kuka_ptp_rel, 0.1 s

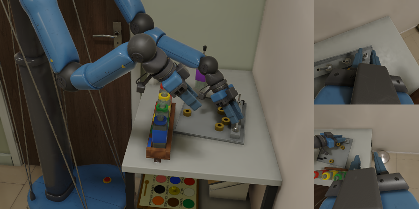R joints 14 16 113 25 -93 -30, 608 -247 291, 60 29 -74, 44 -90 0, 42. L joints -16 31 49 7 -39 -11, 726 16 84, 62 -26 -74, -38 -93 0, 26. Torso joints 825. Base. Camera 771 -1067 807, -26 80 -54, 94 33 2

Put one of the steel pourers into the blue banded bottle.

L: PTP_REL {A1 0.01, A2 0.57, A3 -2.12, A4 0.30, A5 1.54, A6 -0.38}
